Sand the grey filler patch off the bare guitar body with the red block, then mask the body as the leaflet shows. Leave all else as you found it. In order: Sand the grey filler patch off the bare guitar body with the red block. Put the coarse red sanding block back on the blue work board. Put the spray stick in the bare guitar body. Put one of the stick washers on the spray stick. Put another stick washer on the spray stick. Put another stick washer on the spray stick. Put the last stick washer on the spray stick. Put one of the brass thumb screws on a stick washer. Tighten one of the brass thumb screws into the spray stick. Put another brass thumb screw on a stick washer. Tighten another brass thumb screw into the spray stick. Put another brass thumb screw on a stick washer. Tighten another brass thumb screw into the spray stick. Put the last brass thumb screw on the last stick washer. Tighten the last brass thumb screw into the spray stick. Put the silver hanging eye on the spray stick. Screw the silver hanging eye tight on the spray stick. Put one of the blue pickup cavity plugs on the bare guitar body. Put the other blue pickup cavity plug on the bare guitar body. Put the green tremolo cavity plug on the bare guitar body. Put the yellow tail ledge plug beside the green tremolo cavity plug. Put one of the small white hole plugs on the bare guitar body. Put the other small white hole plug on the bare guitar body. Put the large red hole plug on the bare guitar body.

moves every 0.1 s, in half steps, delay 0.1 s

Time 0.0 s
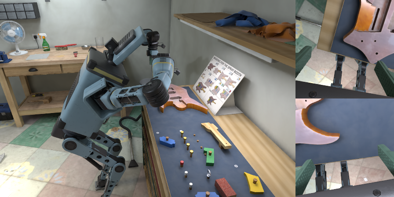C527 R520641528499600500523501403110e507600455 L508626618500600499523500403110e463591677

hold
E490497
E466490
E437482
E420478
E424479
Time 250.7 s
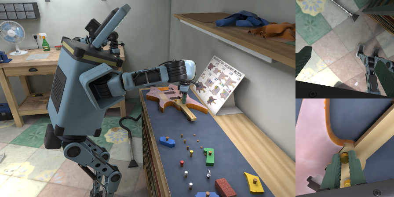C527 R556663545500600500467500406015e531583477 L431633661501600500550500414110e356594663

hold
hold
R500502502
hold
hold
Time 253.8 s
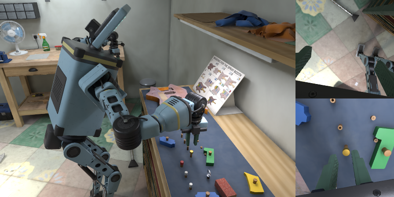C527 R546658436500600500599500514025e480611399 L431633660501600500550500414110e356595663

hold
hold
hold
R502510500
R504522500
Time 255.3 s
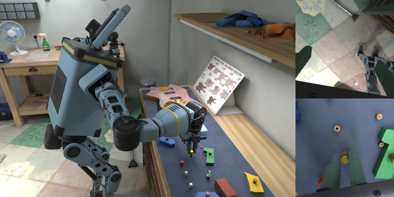C527 R547668435500600500599500515016e480612399 L431633661501600500550500414110e356595663

hold
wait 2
R500478500
R500454500
R500428508
R500416524500496500500
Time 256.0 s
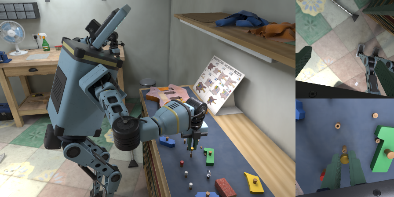C527 R547662435500600500599500515015e480612399 L431633661501600500550500414110e356595663

R499432554498480500500
R499462582498464500500
R501484598500458502500
R503494604502458502500
R502500606500458500500
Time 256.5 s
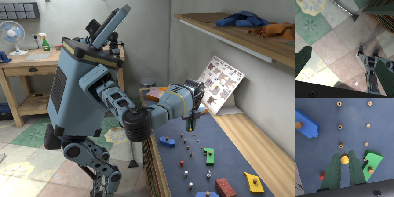C527 R547649454500600500592500540015e489605403 L431633661501600500550500414110e356595663

R500500604500458500500
R501500604502458500500e563460547
R500500606502458500500e561454555 Le498496500
R500500606500458500500e559456563
R501502604500458500500e559462569
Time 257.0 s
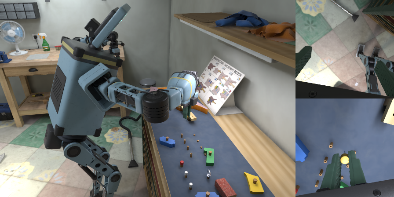C527 R548649479500600500572500569015e506594415 L431633661501600500550500414110e356594663

R501500604502458500500e555464575
R498498606502458500500e551466579
R498500606500460500500e549472587
R500500606500460500500e545480591
R500500606502458500500e537480591
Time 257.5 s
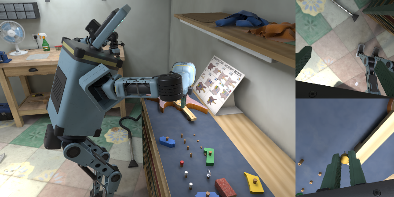C527 R548649507500600500540500592015e521585437 L431633660501600500550500414110e357595663

R501500604502458500500
R499502602500456500500
R499506600500454500500
R499512584500464500500
R499516562502478500500e507502556
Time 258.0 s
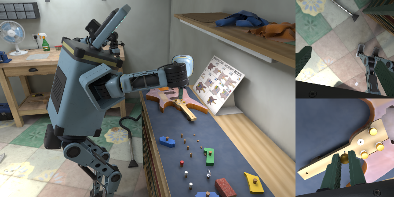C527 R548650537500600499497501600015e530582463 L431633661501600500551500414110e357595663

R500520534
R502520514
R500516502
hold
hold
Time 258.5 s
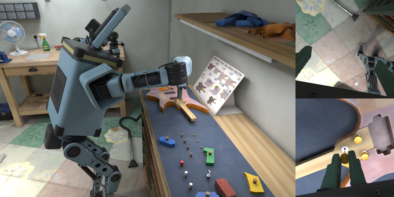C527 R548654544500600500490500600015e531584471 L431633661501600500550500414110e356595663

hold
R502502500
R504506500
R504508500
R502510500
R500510500
R500508500
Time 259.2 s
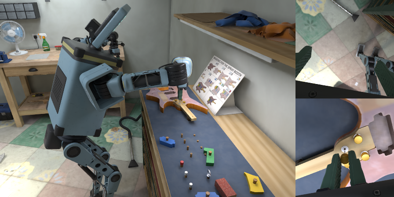C527 R549656544500600500491500600015e531585471 L431633661501600500550500414110e356595663

R500506500
R500506500
R500508500
R500510500
R498510500
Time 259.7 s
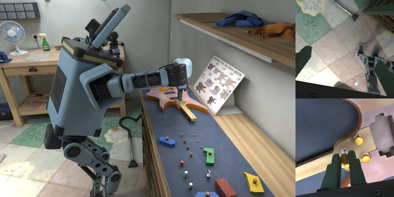C527 R549658544500600500491500600015e531586472 L431633661501600500551500414110e356595663

R500510500
R500512500
R500512500
R500510500
R500508500
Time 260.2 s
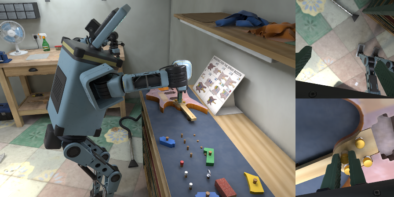C527 R549661544500600500491500600015e532587472 L431633661501600500550500414110e356595663

R500506500
hold
hold
R500504502500546498500e500496504
R500506502500592498500
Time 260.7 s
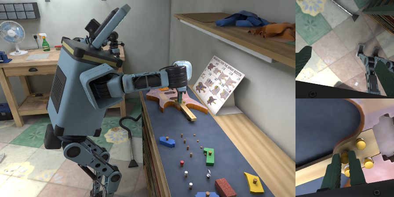C527 R549662544500600500494500600014e532588472 L431633660501600500550500414110e356595663

R500506502500612500500e498490504
R500506502502614500500
R500506502502614500500e498490502
R500506502502614500500
R500506500502614500500e500496504
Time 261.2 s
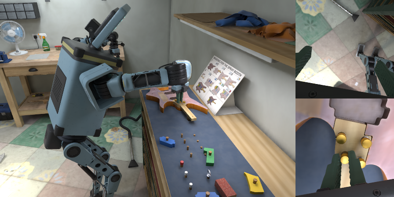C527 R549662544501600500576500565014e531585473 L431633660501600500550500414110e356595663

R500506500502614500500
R500506500502614500500e498488506
R500506500502614500500
R500506500502614500500
R500506500502614500500e498490504
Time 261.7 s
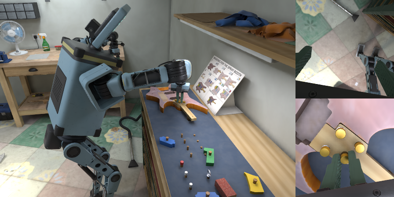C527 R549662544501600500594499467014e531583474 L431633660501600500551500414110e356595663

R500506500502614500500
R500506500502614500500e498488508
R500508500502614502500
R500508500502614502500e500490506
R500508500502614500500e496488508
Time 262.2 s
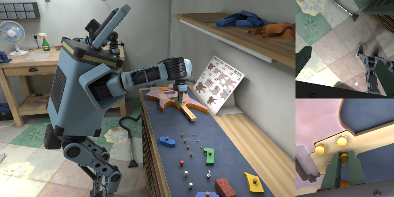C527 R549662544500600500508500400014e530580475 L431633660501600500550500414110e357595663

R500508500502614500500e496486508 Le500498500
R498508500502614500500e496486508
R498508500502614500500e496488504
R498508500502614498500e496488506
R498506500502608498500e496486512
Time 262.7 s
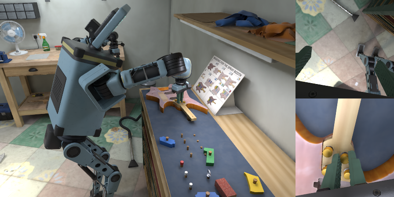C527 R549662544500600500418500443014e529576477 L431633660501600500550500414110e357595663

R500506500502568500500
R500506500500526500500
hold
hold
R500498500500500502510
